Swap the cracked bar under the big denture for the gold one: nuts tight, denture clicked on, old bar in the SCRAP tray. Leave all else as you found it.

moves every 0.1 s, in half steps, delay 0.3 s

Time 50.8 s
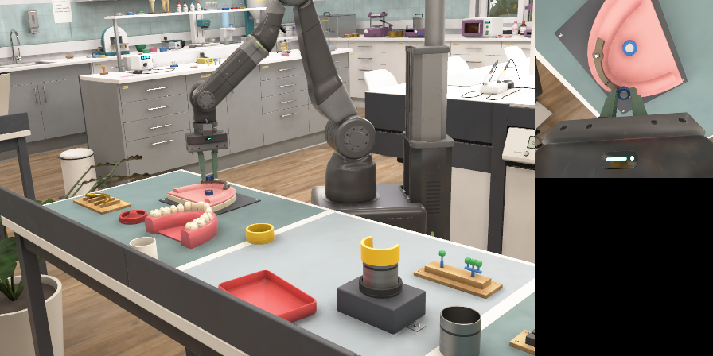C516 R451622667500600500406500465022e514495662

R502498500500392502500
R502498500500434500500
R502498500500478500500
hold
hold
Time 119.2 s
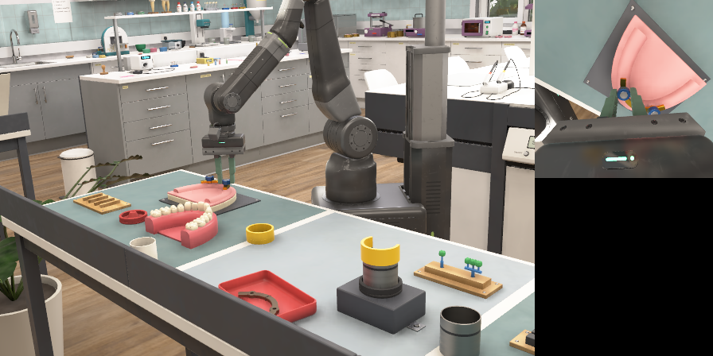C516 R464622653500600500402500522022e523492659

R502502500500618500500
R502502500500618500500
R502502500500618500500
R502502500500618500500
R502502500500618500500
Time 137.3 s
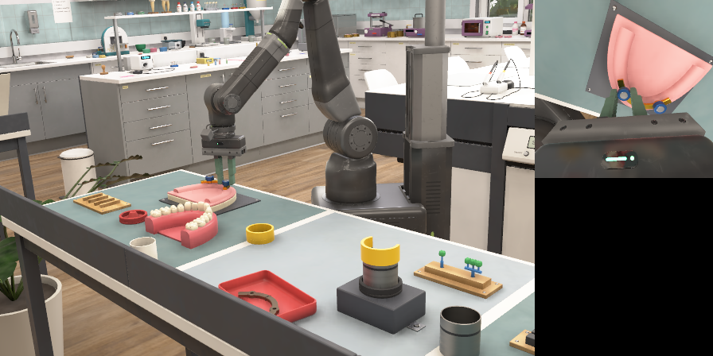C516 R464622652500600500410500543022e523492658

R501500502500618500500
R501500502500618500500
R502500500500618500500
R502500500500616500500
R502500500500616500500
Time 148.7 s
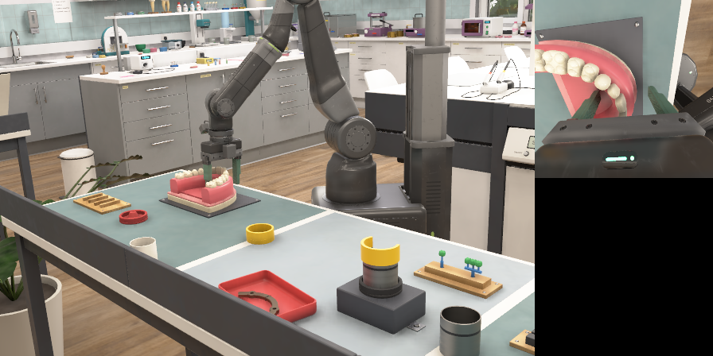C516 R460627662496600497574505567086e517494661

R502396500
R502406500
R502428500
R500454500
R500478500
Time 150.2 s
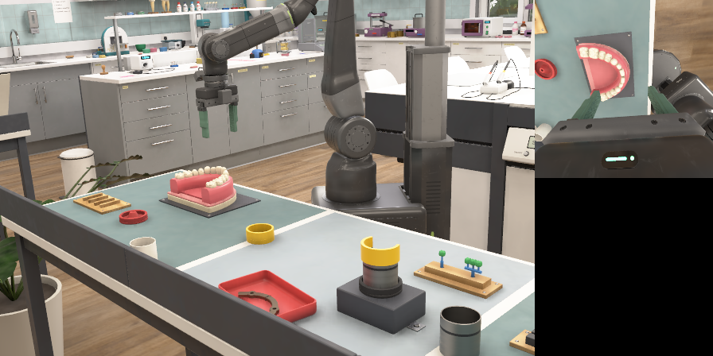C516 R461590663500600500575500567086e543488667

hold
hold
hold
hold
hold
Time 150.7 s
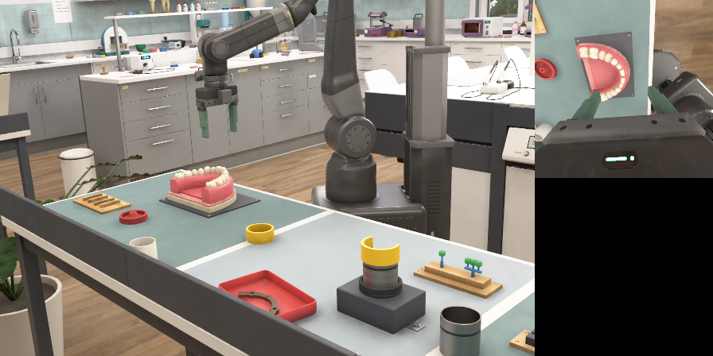C516 R461590663500600500575500567086e543488667

done
